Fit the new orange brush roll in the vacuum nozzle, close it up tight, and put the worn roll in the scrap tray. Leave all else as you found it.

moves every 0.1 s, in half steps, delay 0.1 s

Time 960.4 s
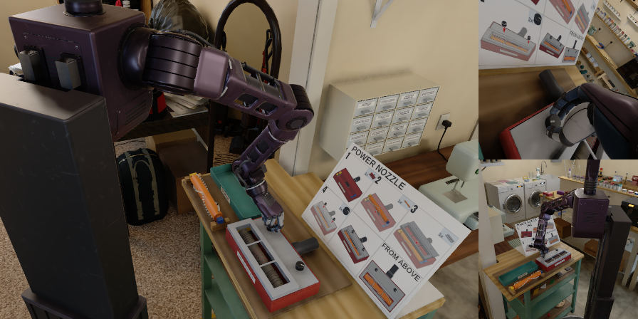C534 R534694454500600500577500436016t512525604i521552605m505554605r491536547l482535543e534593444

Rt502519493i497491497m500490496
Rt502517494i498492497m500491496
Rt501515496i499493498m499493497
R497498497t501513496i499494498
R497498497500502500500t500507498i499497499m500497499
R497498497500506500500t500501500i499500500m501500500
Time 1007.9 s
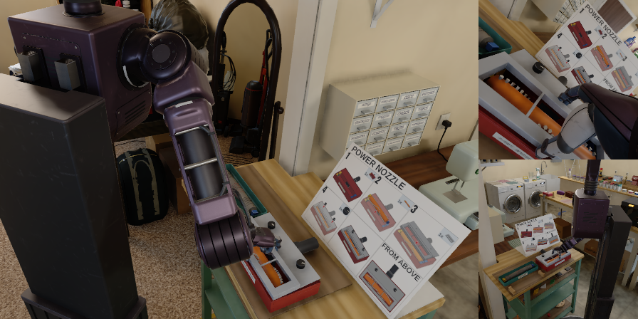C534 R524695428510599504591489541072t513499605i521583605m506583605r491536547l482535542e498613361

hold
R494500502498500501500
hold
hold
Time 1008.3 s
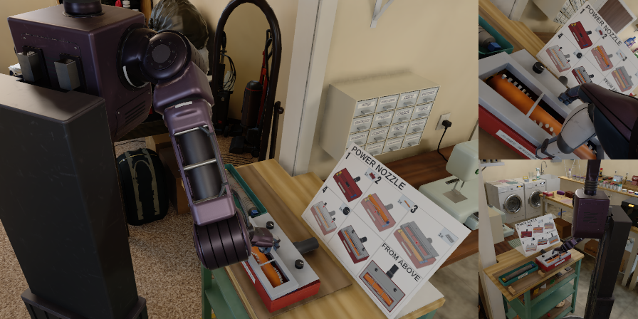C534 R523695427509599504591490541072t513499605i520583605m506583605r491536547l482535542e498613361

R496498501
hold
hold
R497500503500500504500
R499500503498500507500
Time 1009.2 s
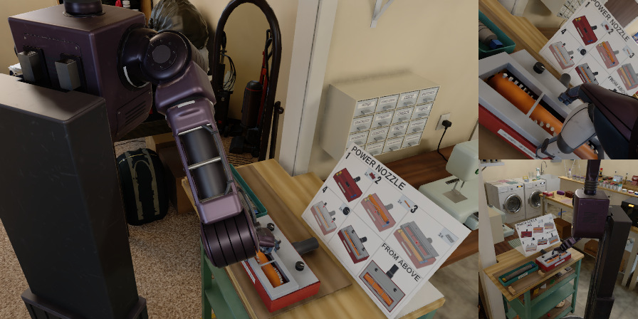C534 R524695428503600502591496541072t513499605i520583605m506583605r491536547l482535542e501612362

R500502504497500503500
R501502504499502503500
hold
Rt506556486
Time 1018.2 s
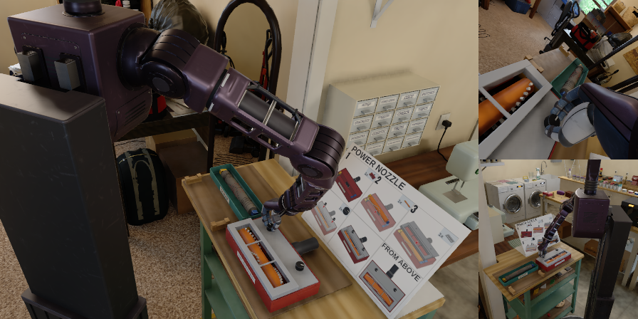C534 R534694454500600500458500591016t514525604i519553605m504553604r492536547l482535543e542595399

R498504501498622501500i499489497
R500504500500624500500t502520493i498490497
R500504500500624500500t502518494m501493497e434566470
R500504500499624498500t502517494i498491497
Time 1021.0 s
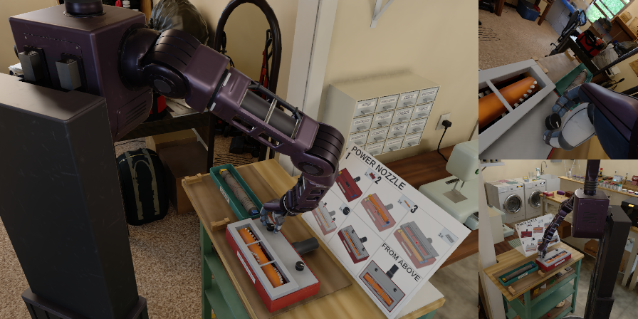C534 R534695454500600501433500574031t513517604i520561605m506561606r492534555l482532549e542595403

R498498501498378501500
R499498503498380501500
R499498503498378501500
R497498503499378498500
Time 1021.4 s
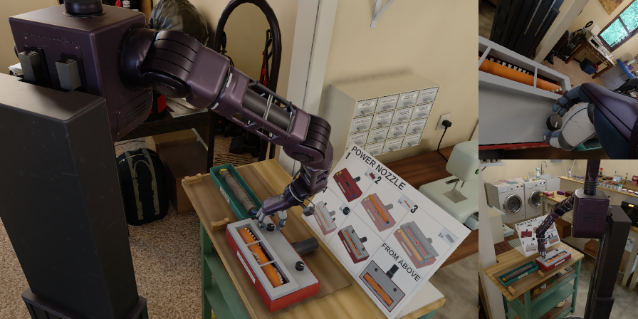C534 R534695453500600501400500501031t513517604i520561605m506561606r492534555l482533550e540598419

R497498503499378498500
R497498503499376498500
R497498503497378499500
R497498503499378498500
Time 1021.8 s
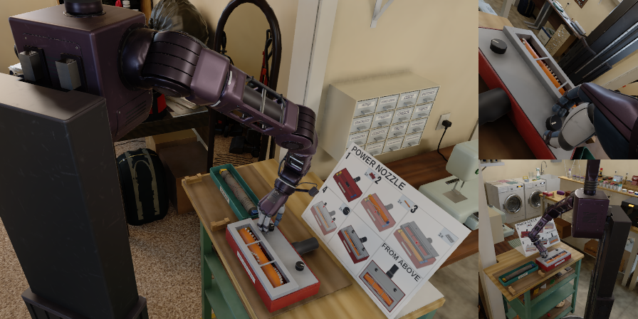C534 R534695453500600501431500428031t513517604i520561605m506561606r492534555l482533550e536599433

R499498503499378498500
R498498501500378500500
R496498501500378500500e497480531
R496500501500380500500
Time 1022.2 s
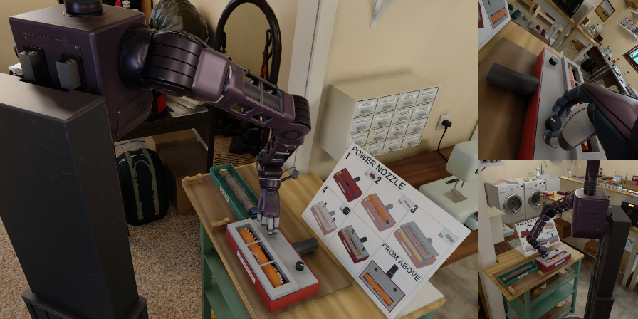C534 R534695453499600500506500400031t513517604i520561605m506561606r492534555l482533550e534597440

R496498501501388497500
R496498501499402498500
R496498501500430500500
R498500501500466500500
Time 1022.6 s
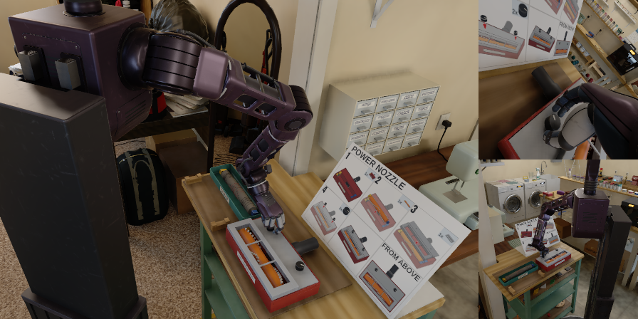C534 R534695454500600500571500430031t513517604i520561605m506561606r492534555l482533550e534594444

R497500499
hold
hold
Rt500504500i500496500m500494499
R497498499500502500500
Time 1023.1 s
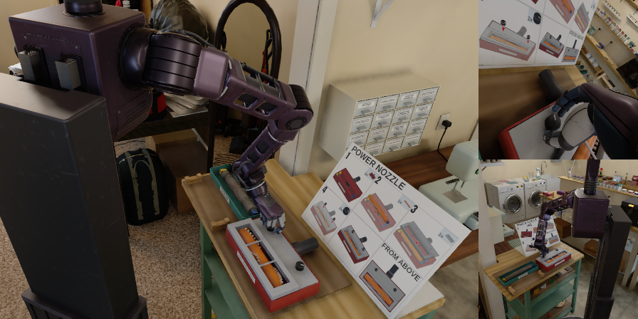C534 R534695454500600500577500436031t513517604i520561605m506561606r492534555l482533550e534593444

Ri500496500m500495500
R497498499500504500500t500503500i500496500m500496500
R498500501500506500500t500503500i500496500
R500500500500510500500
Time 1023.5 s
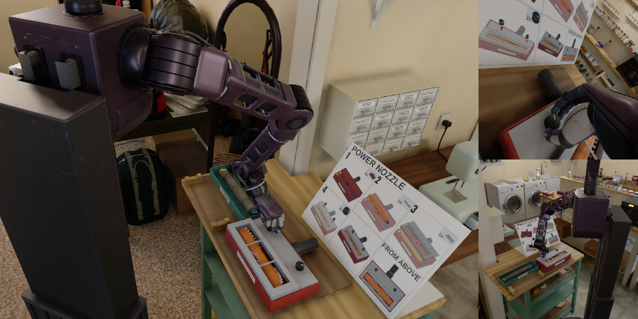C534 R533695454500600500576500435021t513521604i520556605m506555605r492534555l482533550e534593444

R498500501500524500500t500508498i500496499m500496498
R497498499500542500500t503528489i498487495m499486494r500500498l500501498
R498500501500572500500t506542475i497479490m498479488l501500498
R500500500500600500500t508543473i497478490m498478487r500500497l501500498
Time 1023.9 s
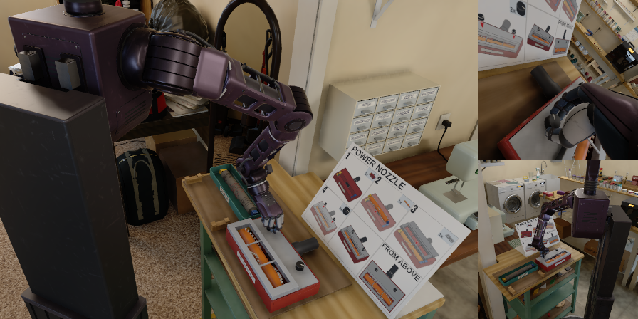C534 R533695454500600500561500420017t512524604i520553605m505553605r492534554l482533549e534594444

R499498498499618498500t508542475m498477488l501500498
R499498498500622500500t509538478i497481492m497478489r500500498l500500498
R497498499500622500500t507535482i501482493m499482491r500500498l500500498
R497500499502620499500t505530487i501485495m499485493r500500498l500500498
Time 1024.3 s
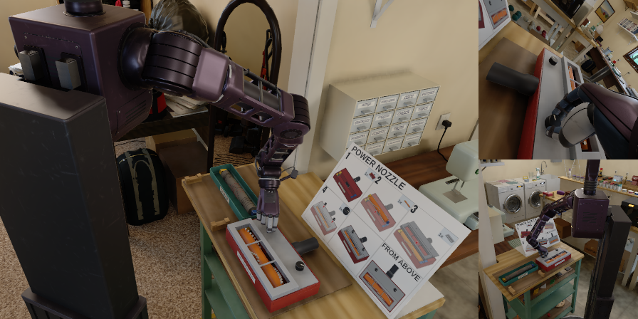C534 R533695454499600500487500401016t512524604i519553605m506553605r492534552l483533546e534597441

R499500498499622498500t504522492i498490497m498488495r500500498
R501500497500622500500t505516495i498494498m497490496r500500498l500500498
R499500498500622500500t504511497i498495498m500493497r500501498l500501498
R499500498502622499500t504508498i499496499m500495498
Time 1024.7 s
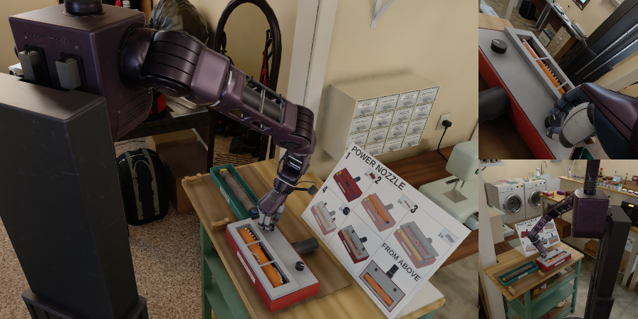C534 R533695454499600500418499442017t512524604i520553605m505553605r492533549l482533544e535600434

R499500496502622499500
R499500496500622500500t503514496i499493498m500493497r499501499l500501500e526482419
R499500496500622500500t504522492i498489496m499489495
R499500496500622500500t504527490i498487496m499486494r499501499
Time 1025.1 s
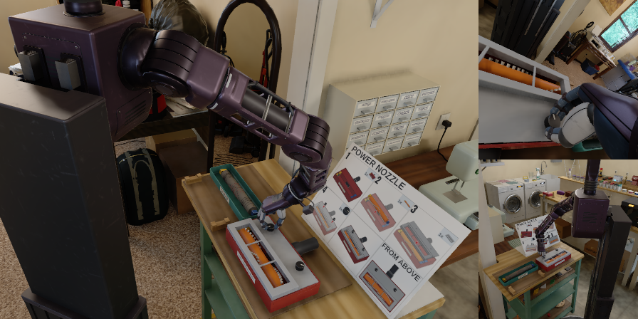C534 R533695454500600500402500521017t513523604i520554605m505553605r492535548l482534543e540598419

R499498496500622500500t504528489i498486496r500501499
R497498499500622500500t504529488i498485495m500486494
R496500500500622500500t504527489i498486495
R496500500500622500500t503521492i498489496m501489495l500500499
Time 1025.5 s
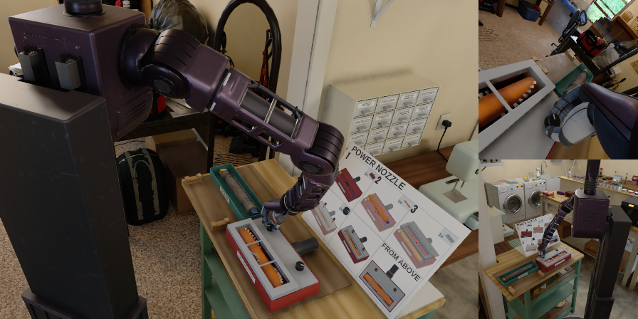C534 R534695454500600500449500586016t513524604i520553605m504552605r492536547l482535543e542595404

R496500500500622500500t502516495i498492497m501493497
R495500498500622500500t502512497i498494498m500495498e438554419
R497500497500624500500t502509498i499496499m500496499r500501500
R497500499499622498500t502507498i499497499m500496498l500500501
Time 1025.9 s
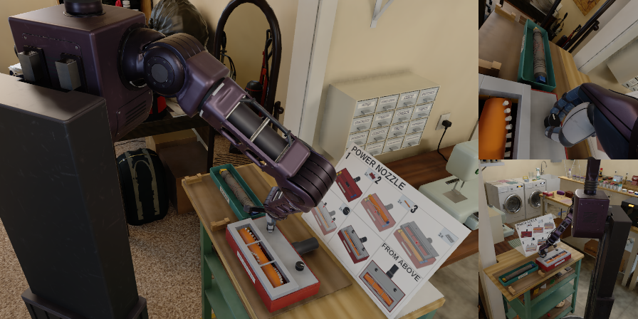C534 R534695454499600500529500596017t513524604i520554605m505553605r492536547l482535542e535601388

R497500499499622498500t502506498i499496499r500500501e422576488
R496500500499620498500t501509498i499495499m500495498
R496500500499606498500t501514496i499492498m500493497
R496500500499588498500t501522492i498488496m499490496e439556531
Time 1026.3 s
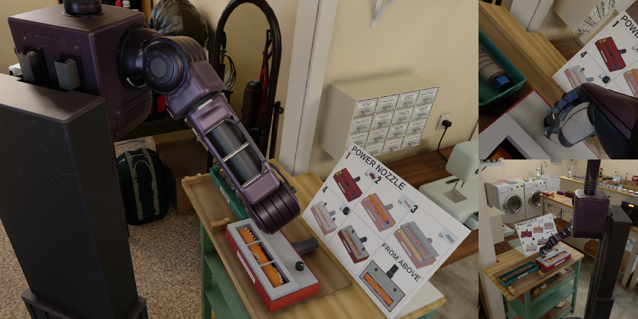C534 R534695454499600500589501545018t514523604i520554605m505552605r492536548l481535543e520614384

R496500501499554498500t502524491i498487495m499488495
Rr500500499
hold
Rt502522492i498488496m500489495
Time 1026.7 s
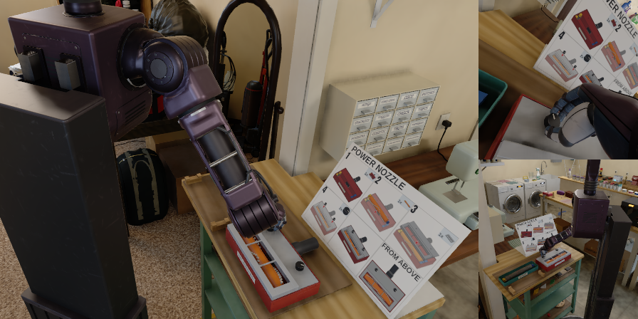C534 R534695454500600500599500514016t514524604i520553605m505552605r492536547l481535543e512622388

Rt501520493i498489497m500491496
R498500501500498500500t501510497i499494498m500495498
R498500501500494500500t501500500i500499500m500499500
R498500501500482500500t500498500i500502500m500502500
R498500501500462500500t500496500i500504500m500504500
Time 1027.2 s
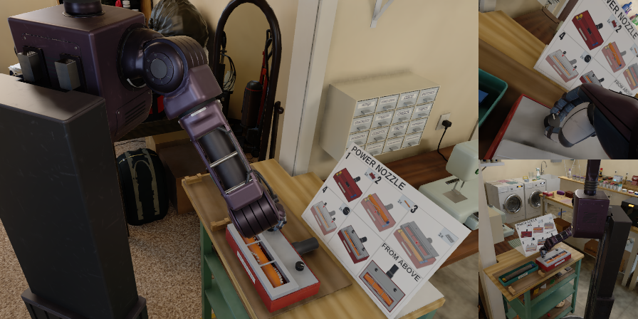C534 R534695454500600500599500516018t514523604i520554605m505552605r492536547l481535543e512622388

R498500501500434500500t499494500i500507500m500509500r500500501l500500501
R499500503500406500500i500506500m500509500r500497503l500499503
R499498503500386500500t499498500i500503500m500505500r500498505e580424486
R498498501500380500500r500499503l501499504
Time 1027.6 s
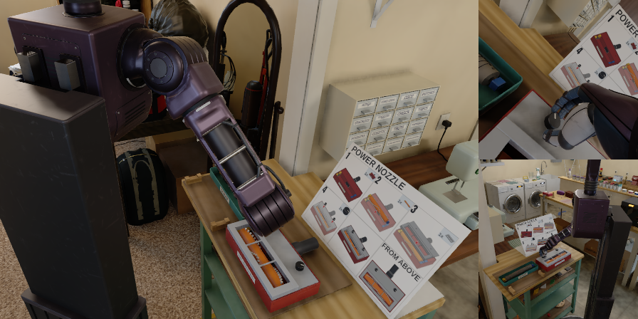C534 R533695454500600500584500554030t514518604i520561605m505560605r492535548l481534544e520615384

R500498500501378502500r500500502l501499503
R497500503501378502500m501500500r500500502l501499503
R499498503501378502500
R501496502501378502500r500500502
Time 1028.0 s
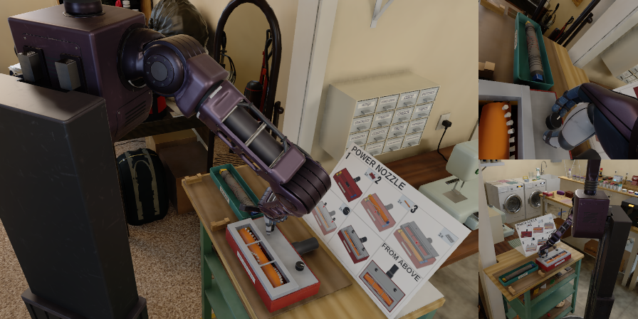C534 R533695454500600500519500598031t513517604i520561605m505561605r492534552l482533548e534601387

R504496500500380500500r500500502l500500501e540466590
R504496500500378500500
R499500496498380501500
R500498500498378501500r500500501
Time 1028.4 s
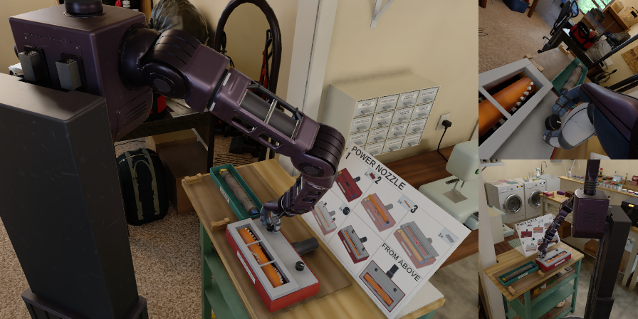C534 R533695454501600501441499581031t513517604i520561605m506561605r492534555l482533550e542595403

R498498501497378499500
R499498503497378499500
R499498503497378499500
R499498503497378499500
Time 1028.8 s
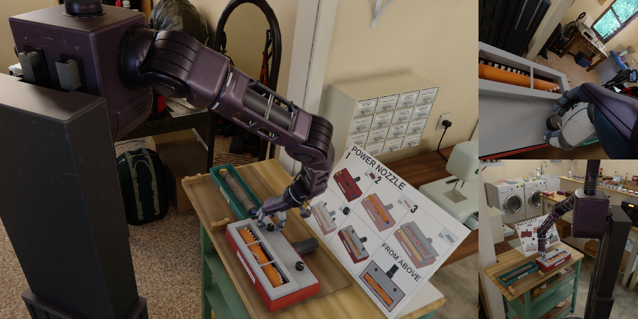C534 R533695453500600501401500512031t513517604i520561605m506561605r492533555l482533550e540598419

R497498503499378498500
R497498503499378498500
R497498503499380498500e481492561
R499500503499378498500
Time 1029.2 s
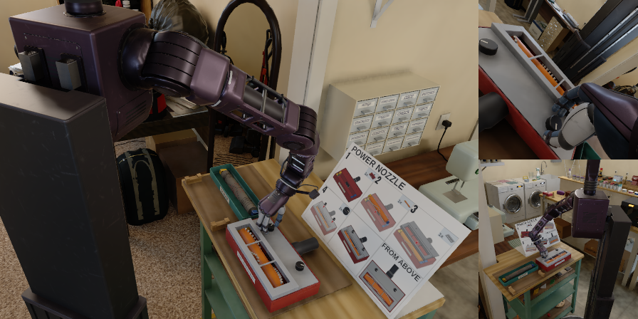C534 R534695453500600501424500435031t513517604i520561605m506561605r492533555l482533550e536599433

R499498503499378498500
R496498501500378500500
R497498503500378500500
R496500501500380500500
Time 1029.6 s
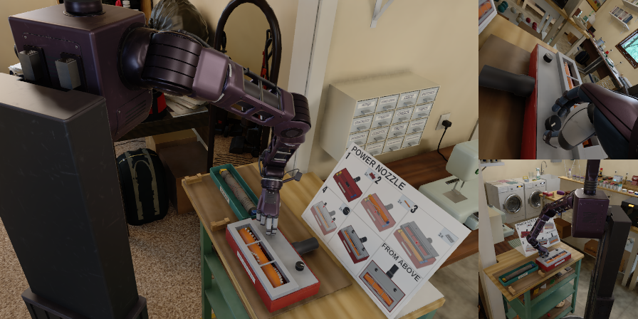C534 R534695453500600500496500400031t513517604i520561605m506561605r492533555l482533550e534596442

R496500501499390498500
R496498501499402498500e503492503
R496498501500430500500
R497500499500464500500
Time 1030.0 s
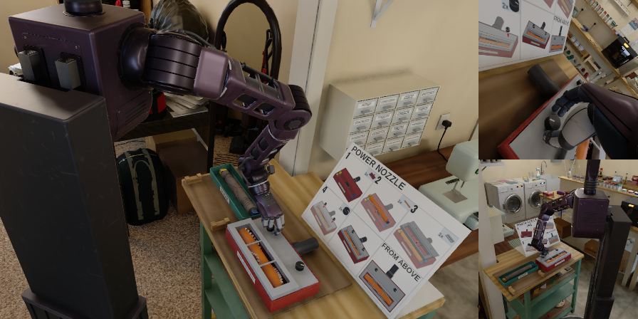C534 R534695454500600500566500425031t513517604i520561605m506561605r492533555l482533550e534593445

hold
hold
R498498501
hold
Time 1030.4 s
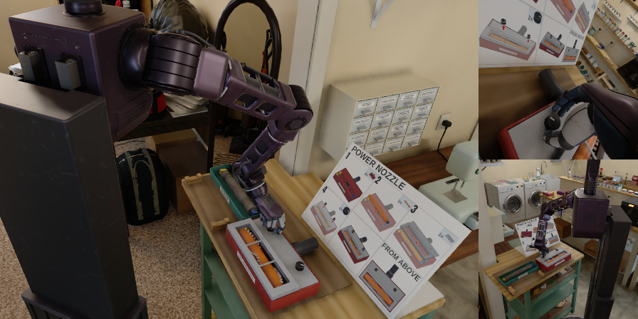C534 R534695454500600500577500436031t513517604i520561605m506561605r492533555l482533550e534593445

hold
Rt500505500i500495500m500495500
R498498501502502499500
Ri500495500m500495500
R498498501500504500500t500504500i500495500m500495500
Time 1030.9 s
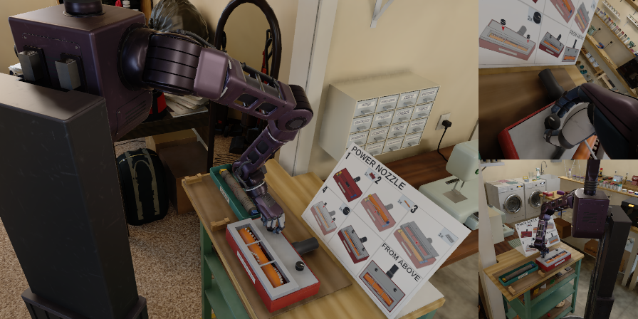C534 R534695454500600500577500436025t513521604i520558605m506558605r492533555l482533550e534593444

R498500501500506500500t500504500
R498500501500510500500t500505499i499497499m500498499
R497500499500524500500t502523491i498489496m499490495r500501498l500500498
R497498499500542500500t505537481i497482492m499483491r500500497
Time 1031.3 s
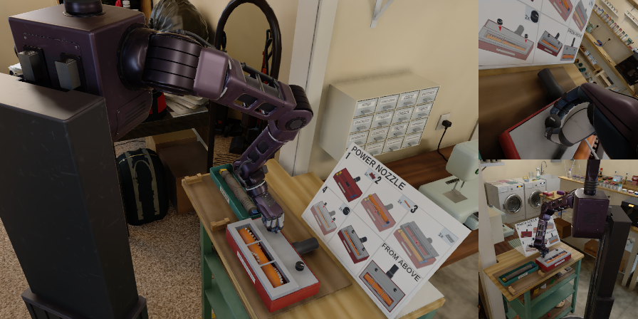C534 R534695454500600500574500433019t513523605i520554606m506555605r492533555l482533550e534593444

R499498498500574500500t505536480i497482492m499482491l501500498
R499498498500600500500t505536481i497481492m499481491r500500498l501501498
R499498498500618500500t505534483i497482493m498482492r500500498
R499498498500622500500t506530486i497485495m497484493r500500498l500500498
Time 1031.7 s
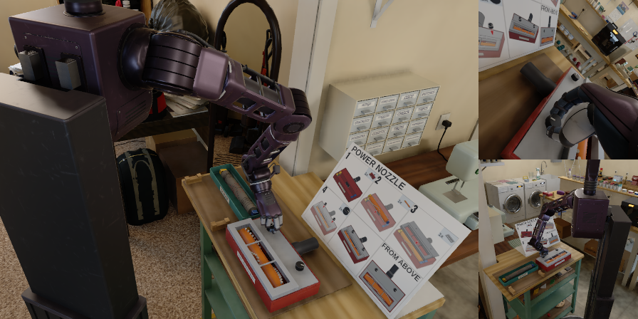C534 R534695454500600500538500407016t511525604i521553605m508554605r492534553l483533548e534595443

R497498499500622500500t507525490i496490497m496487495r500500498l500500498
R497498499500622500500t506518494i497493498m498491496r500500498
R497500499500620500500t505513496i498495498m499493497r500500498l500500498
R497500499500620500500t503509498i499495499m500495499r500500498
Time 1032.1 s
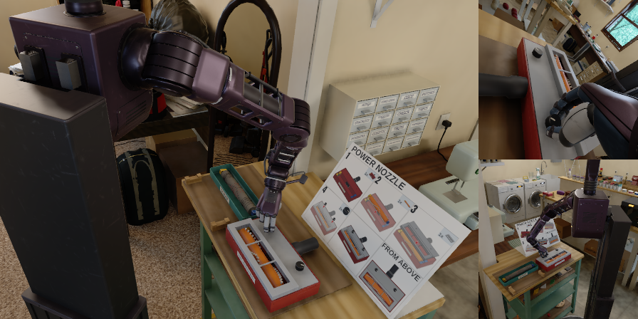C534 R534695454500600500457500410016t513524604i520553605m505554605r492534550l482533545e534599438

R497500499500620500500t502507498i499496499m500497499l500501498
R499500498502622499500t501510497i499495498m500495498r499501499l500501499
R499500498502622499500t501514496i499493498m500494498
R497500499502622499500t502519494i499490497m500491497l500501500
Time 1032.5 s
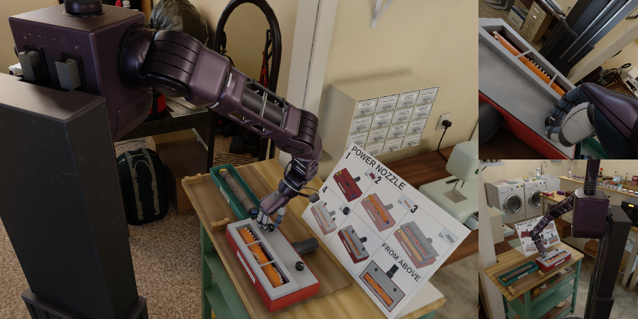C534 R534695454500600500405500470018t514524604i520554605m505554605r492534548l482534543e537600427

R498498501500622500500t503528489i498485495m499486494r500501499
R498498501500622500500t503529487m499485493e517478418
R498500501502622499500t503528488r500501499
R498500501502622499500t503525490i497487495m500488494r500501499
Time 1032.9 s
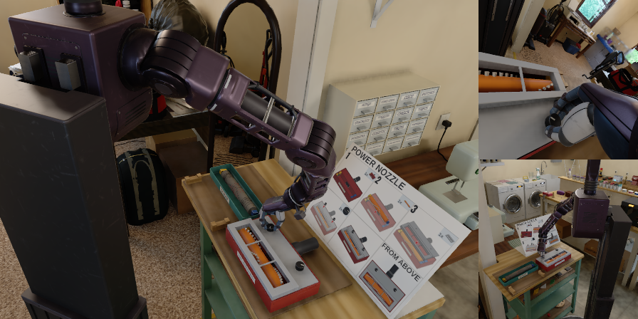C534 R534695454500600499413500550016t514525604i520553605m505553605r492535547l482535543e541597411

R496498501502622499500t502521492i498489496m500489495
R496500501500622500500t501518494i498491497m500491497l500500499
R496500501500620500500t500515496i499492498m499493498
R498500501500622500500t500513496i499494498m499494498e442552424
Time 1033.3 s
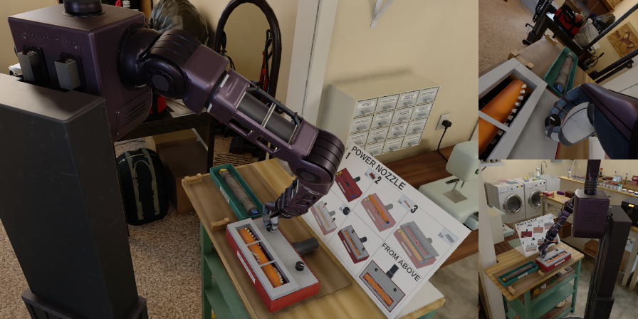C534 R533695454500600500478500598016t514524604i520553605m506553605r492536547l482535543e540596396

R500500500500620500500t501511497i499495499m500495498
R500500500501620497500t501508498i499496499m500496498
R500500500501622497500r500500501l500500501
R498500501499620498500t500512497i499494498m500494498e422576509
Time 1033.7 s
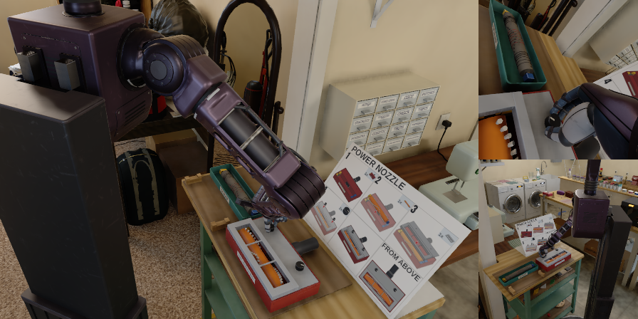C534 R534695454499600500557501582018t513524604i521554605m505554605r492536546l482535542e528607384

R498500501499608498500t500515496i498493498m500493498
R498500501499586498500t500516495i498492497m500492497
R497500499499552498500t501516495
R499500498497520499500t501515496i499492498m499493497r500501499
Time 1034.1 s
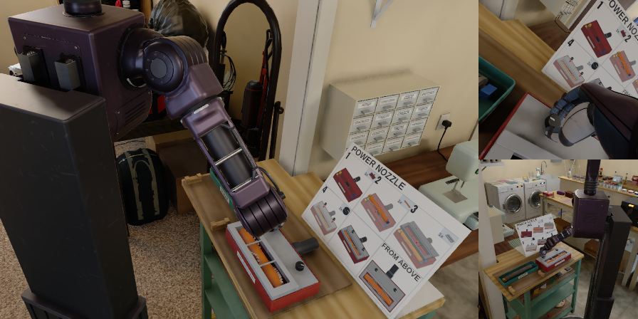C534 R533695454499600501597500523017t513524604i520553605m506554605r492536547l481535543e514620387

hold
hold
hold
R500500500500494500500t500508498i499496499m500497499
R500500500500488500500t500499500i499500500m501500500
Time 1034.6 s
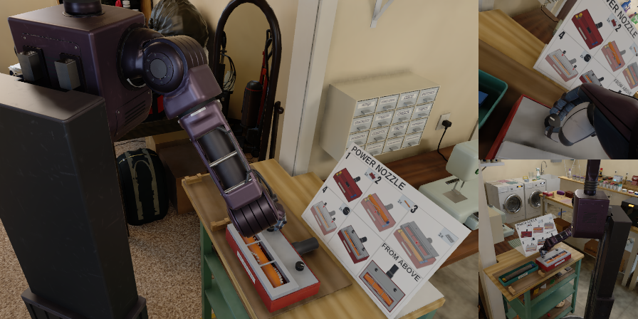C534 R533695454500600500599500514017t513524605i521553606m505553605r492537547l481535543e512622389

R499500498500470500500t500498500i500502500m500502500
R498500501500448500500t500496500i500504500m500504500
R498500501500416500500t499494500i500508500m500507500r500499502l500500501e561444474
R499498503500392500500l501498503
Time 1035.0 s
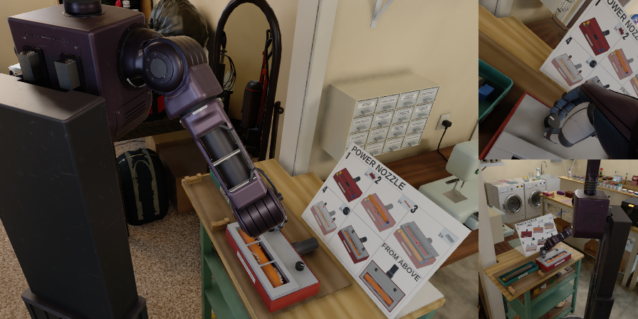C534 R534695454500600500595500531022t514521605i521556606m505555605r492537547l481535543e515619386

R498498501500380500500t499498500i499504500r500498505l500499503
R496500501500376500500r500499503l501498504
R494500502501376502500r500498504
R496498501501376502500i500499500r500498503l501499503
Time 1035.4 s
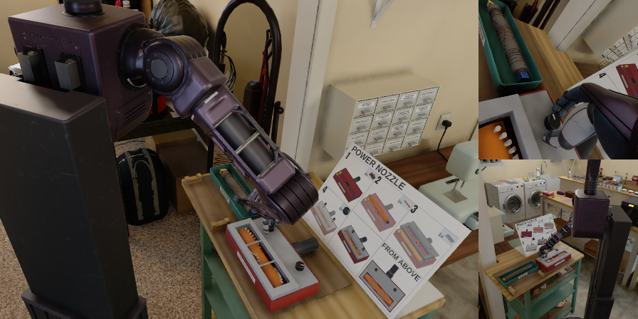C534 R534695454501600499549500587032t513517605i520562606m505561605r492535551l482534547e529606385

R498496501501376502500r500499503
R502496499501376502500e550456590
R503496497500378500500l500500501
R500498494496378501500r500501501
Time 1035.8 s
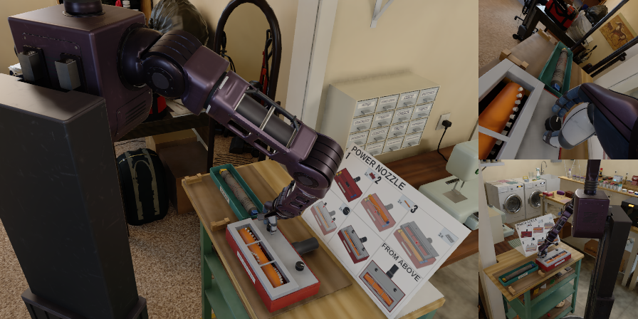C534 R533695455501600501468499595031t513517605i520561606m505561605r492533554l482532549e541596398

R498498494498376501500
R499498496498376501500r500500501
R499498496497378499500
R499498498497376499500
